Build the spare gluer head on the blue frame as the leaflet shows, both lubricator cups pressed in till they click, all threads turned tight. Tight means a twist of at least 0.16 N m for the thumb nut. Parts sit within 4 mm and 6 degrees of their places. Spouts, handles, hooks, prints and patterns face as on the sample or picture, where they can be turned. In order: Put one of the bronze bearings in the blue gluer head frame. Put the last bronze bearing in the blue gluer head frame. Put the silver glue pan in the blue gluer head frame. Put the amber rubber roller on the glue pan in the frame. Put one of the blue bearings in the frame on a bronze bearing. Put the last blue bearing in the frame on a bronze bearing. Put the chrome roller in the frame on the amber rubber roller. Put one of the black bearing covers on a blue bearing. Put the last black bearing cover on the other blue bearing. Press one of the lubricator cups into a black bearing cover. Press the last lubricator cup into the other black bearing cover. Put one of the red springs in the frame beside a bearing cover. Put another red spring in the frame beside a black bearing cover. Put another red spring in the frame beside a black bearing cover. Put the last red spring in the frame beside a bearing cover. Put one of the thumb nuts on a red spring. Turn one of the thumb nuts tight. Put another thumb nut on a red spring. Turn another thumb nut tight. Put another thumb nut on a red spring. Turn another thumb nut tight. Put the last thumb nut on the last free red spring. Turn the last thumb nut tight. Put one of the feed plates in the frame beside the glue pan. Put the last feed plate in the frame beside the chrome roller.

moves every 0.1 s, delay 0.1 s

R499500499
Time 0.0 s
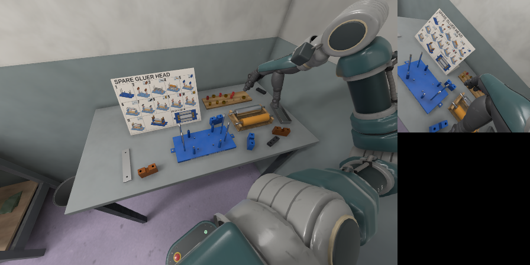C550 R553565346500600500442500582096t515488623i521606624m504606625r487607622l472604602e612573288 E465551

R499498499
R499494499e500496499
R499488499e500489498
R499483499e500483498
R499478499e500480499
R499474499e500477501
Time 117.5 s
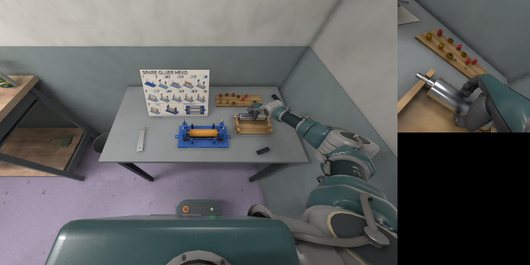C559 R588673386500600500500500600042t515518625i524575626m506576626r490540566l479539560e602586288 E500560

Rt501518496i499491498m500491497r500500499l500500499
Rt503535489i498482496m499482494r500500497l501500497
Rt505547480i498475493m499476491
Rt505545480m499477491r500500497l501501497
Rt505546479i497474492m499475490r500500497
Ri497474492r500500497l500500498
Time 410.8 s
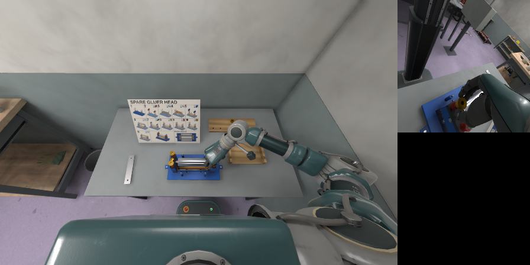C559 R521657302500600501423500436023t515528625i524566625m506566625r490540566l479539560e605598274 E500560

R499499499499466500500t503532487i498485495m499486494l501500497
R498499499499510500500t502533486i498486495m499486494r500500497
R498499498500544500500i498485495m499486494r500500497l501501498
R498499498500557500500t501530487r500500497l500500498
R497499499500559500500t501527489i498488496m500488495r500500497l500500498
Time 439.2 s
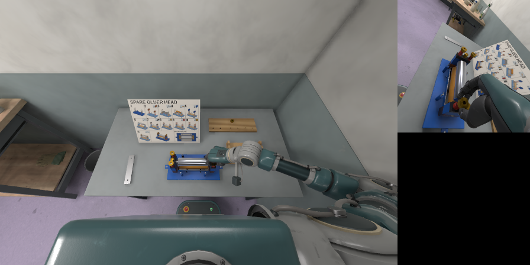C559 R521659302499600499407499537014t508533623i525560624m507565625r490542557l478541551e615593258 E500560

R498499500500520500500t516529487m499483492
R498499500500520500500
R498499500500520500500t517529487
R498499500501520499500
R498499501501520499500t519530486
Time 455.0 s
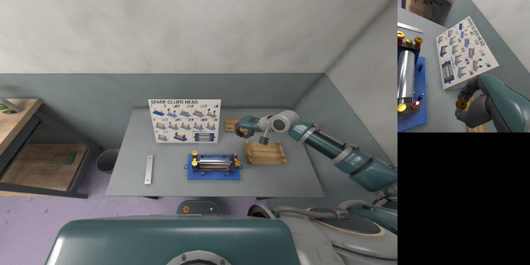C559 R556647337499600501423499564019t515529624i524562625m506564624r490542558l479541552e620582256 E500560

Rt501508498i499496499m500497499r500500501
Rt501510498i499495499m500496499r500501499l500500499
Rt501511498i499494499r500501498
Ri499493498m500495499l500501498
Rt501508498i499494498m500496499r500501498
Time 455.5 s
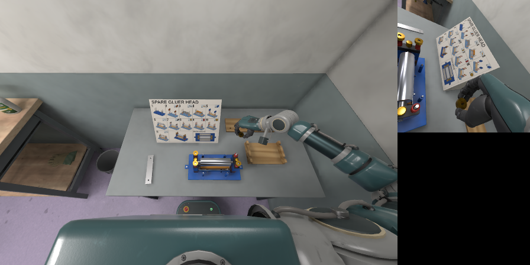C559 R556646337499600501423499564018t515529625i524562626m506564625r490542557l478541552e621581256 E500560

R497499497500498500500t501506498i499496498m500497499r500500499
R496499494500495500500t501504499i500497499m500498499r500500501l501499501
R496499490500490500500t501504499m500499499r500499502l501499502
R495499486500485500500r500499503l501499503
R495499484500483500500m500499500
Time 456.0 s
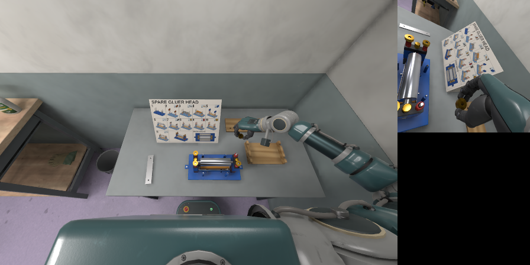C559 R555646334499600501417499556019t515528624i524562625m506564625r490542558l479541553e621581256 E500560

R495499483500482500500
R495500482500482500500t500505499i499497499m500498500
R494500482500482500500m500498499
R494501482500482500500t500504499
R494502483500482500500t501504499r500500501
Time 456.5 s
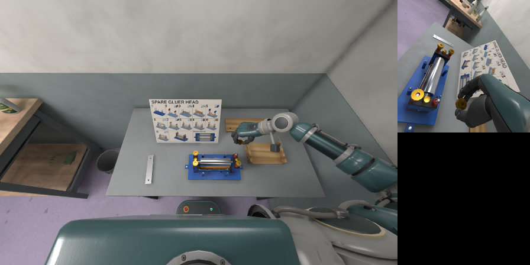C559 R553646326499600501403499526019t515528624i524562625m506564625r490542560l479540554e621580256 E500560

R495503483500482500500
R495504483500482500500t501506499
R495506485499482500500t501507498i499496499m500498499r500500499
R496509487499483500500t501508498r499500498l500500499
R497511491500487500500l500501498
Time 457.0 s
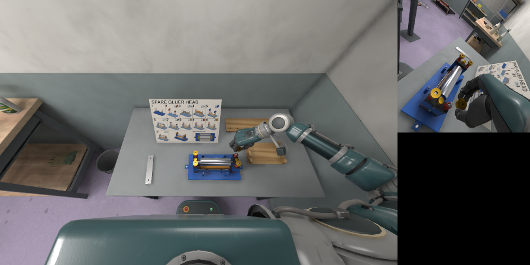C559 R551649318498600500400498494019t516529624i524562625m506563624r490542560l479540554e620583257 E500560

R497511494500491500500t500508498i499495499m500497499r500501498
R498507497500495500500t500509498m500496499r500501498l500501498
Ri499494498r500501498
R499500499t501508498i499495498
Rt501507499i499496499m500497499
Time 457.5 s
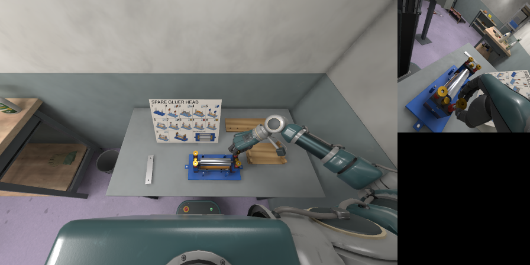C559 R550653316498600500402498482019t515529624i523562625m506563625r490543557l478542551e618586259 E500560

Rt501505499i500497499m500498499
R499501499r500500501l501499501
R499503499t500504499r500499502l501499502
R500506499i499498499r500499503
R500507499m500499500l500499502
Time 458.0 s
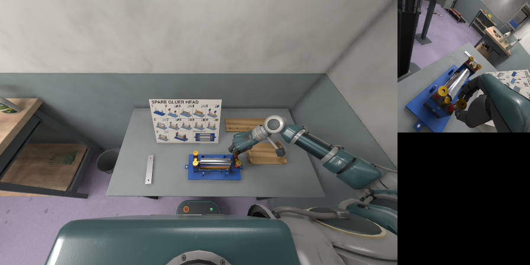C559 R551654316498600500402498482019t515528625i524562625m506563624r490542559l479541553e618587259 E500560

R499507498t501506499i499497500
R498506499t501508498i499496499m500497499
R499504499t501508498i499495499r500501498l500501498
Rt501507499i500496499
Rm500498499
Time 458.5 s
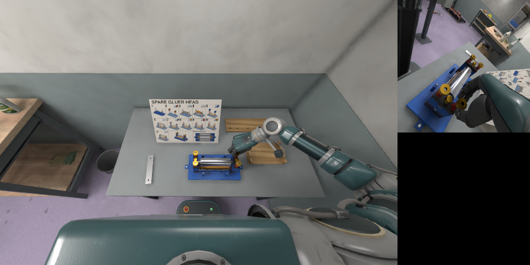C559 R551657316498600500402498482019t515529624i523562625m506563625r490542558l478541553e617588259 E500560

hold
Rt501506498i499497499
R499501499500513499500t500504499i499498499m500499500r500499501l501500501
R499501499500533499500t500503499r500499502l501499502
R499500499500544499500t500506499m500498500r500499502
R499500500500544500500t501510498i499495499m500496499
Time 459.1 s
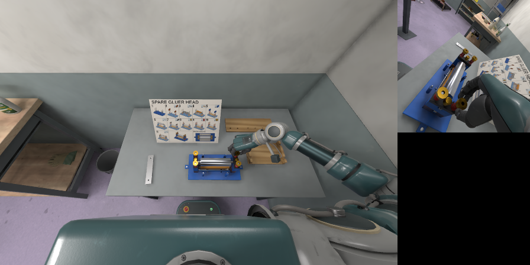C559 R551657316499600500401499511019t515528624i524562625m506564625r490542559l479540554e620585255 E500560

R499500500500541500500t502513497i499493499m499494498r500501498l500501499e507489480
R498500500501539500500t502511497i499494498l500501498e501504475
R498500500501539500500t502508498i499495499m500496499r500501497e494520469
R498500499500541500500t502505499i499497499m500498499e487532465
R499500499500546500500t502505499i500499500m500499500r499500500
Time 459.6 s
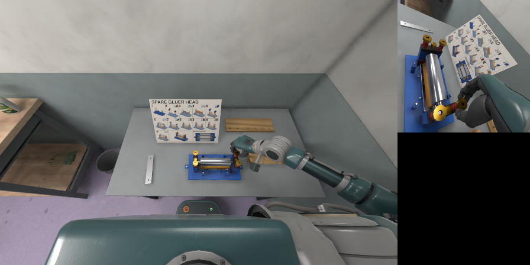C559 R550657316499600500433499574018t515529624i524561625m506563625r490543557l478541552e621584243 E500560

R500500500500550499500t502504499r500499502l500500501
R500500500500552499500t501503500m500499500r500499503l501499502
R500501499500553499500r500499503l501499503
R500501499500553499500t501503500i499499500m501500500r500499503
R500501499499553499500t501501500r500500501l500500501
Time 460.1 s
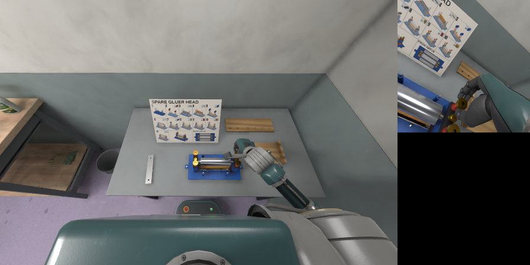C559 R551657317499600501524500597020t515528625i524562626m506564625r490541561l479540555e594618225 E500560

R500501499499552499500t500500499i500499500m500499500r500500499l500500499
R499500499499544499500t500499500i500500499m499500500
R499500499499525499500t500498500i500501500m499502500r500500498
R499500499t500498500i500502500m500503500
R500500498500501499500t500497500i500502500m500503500
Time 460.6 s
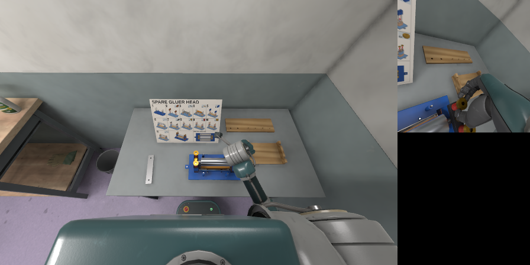C559 R551657316499600500575501567024t515526625i524564626m506566625r490541559l478540554e570631227 E500560

Rt500494500i500508500m500506500r500500502l500500501
Rt500496500r500499504l501499502
R498499500r500499504l501499503
Rr500500504
R499500501m501500500r500500502l500500502
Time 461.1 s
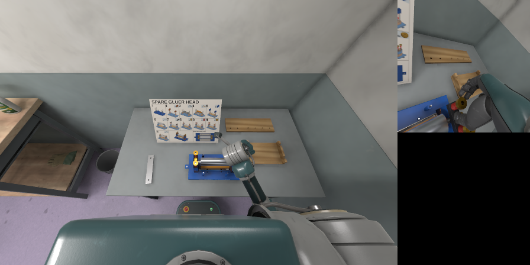C559 R551657316500600500575500567035t515521625i524572626m506571625r490540564l479539557e570631228 E500560

R499500501r500500502l500500502
Rt500501500
Rl500500501
Rl500500501
R499499499500498500500
R499499500500481500500e529488494
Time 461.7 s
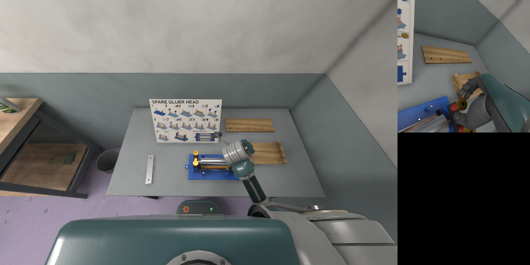C559 R551657317500600500574500567035t515522625i524572626m507571625r490540566l479539559e569631228 E500560

R500500500500460500500
R500500499500446500500
R499499499500442501500e581445499
R497499499500441501500
R497499500500442501500
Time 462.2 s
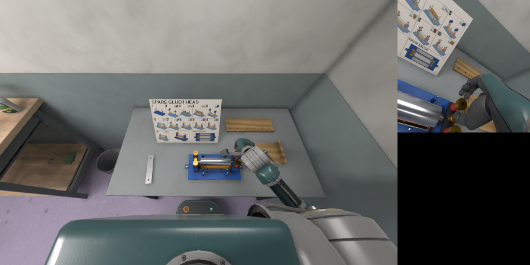C559 R551657317500600500505500600035t515522625i524572626m507571625r490540566l479539559e596617226 E500560

R497499500500447501500
R498498500500453501500
R499499499500458501500
R500499499500460501500
R500499499500461501500
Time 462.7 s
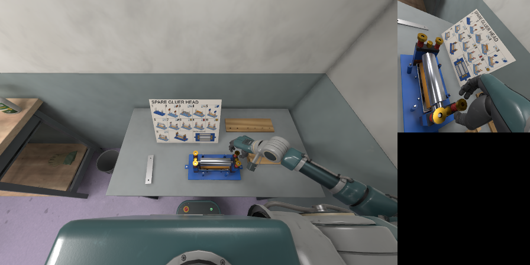C559 R550657316501600499427501569035t515522625i524572626m507571625r490540566l479539559e620587242 E500560

R500499500500461501500
R499499499500456501500
R498499498500450501500t500503500i499496500m500498500
R497499499500446501500t500506500i499493500m500495500
R497500499500443501500t500506500i500493500m500495500
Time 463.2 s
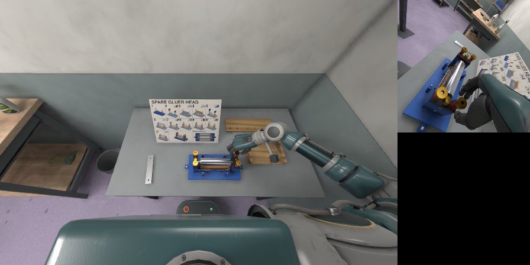C559 R550657316500600500401500486029t515525625i523568626m507569625r490540566l479539559e616590257 E500560

R498499498500442500500t500505500m500495500
R499499498500442499500t501507498i500495498m500497499
R499499498500442499500t501518494i499491497m499493497r500500498l500501498
R499500499499444499500t500502500i500499500m500499501r500500501l501500500e478502538
R499499499499479499500t500505499i499497499m500499500r500500501e494492520
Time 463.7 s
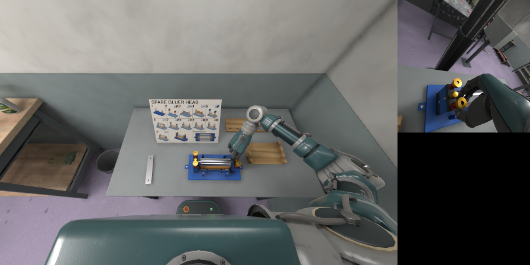C559 R551657316499600500461500408019t516530624i524564625m506563624r490540565l479539558e604597277 E500560

R499499499500523499500t501515495i498492497m500495498r500500499l500500499
R500500498500550499500t502520493i498489496m499492496r500500497l500500497
R500500498500557500500t502516495i499490497m500495498
R499500498500559500500i499491498r500500497l501501497
R498500498500559499500t505515496r500500497
